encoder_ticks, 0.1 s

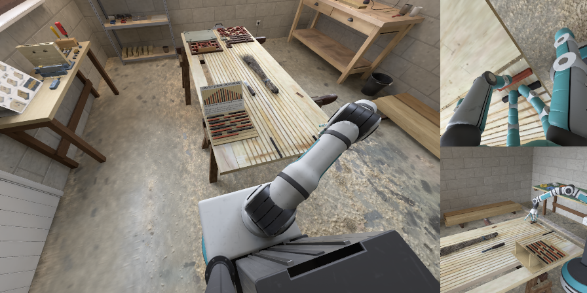R joints 64 61 61 5 55 -156, 384 -631 778, 9 -3 -100, 1 100 -3, 19, tips 0 -18 146, 100 -32 139, 11 14 146, -10 13 146, -100 -32 139. Torso joints 604. Base. Head -15 56. Camera 10 165 1539, 54 -14 -83, -26 -97 0
2777,2739,2743,2100,2668,270,19,0,-18,146,100,-32,139,11,14,146,-10,13,146,-100,-32,139,604,0,0,2048,1879,2685

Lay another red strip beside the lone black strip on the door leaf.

2766,2697,2791,2097,2660,310,19,0,-18,146,111,-36,130,11,14,146,-11,14,146,-111,-36,130,604,0,0,2048,1881,2685
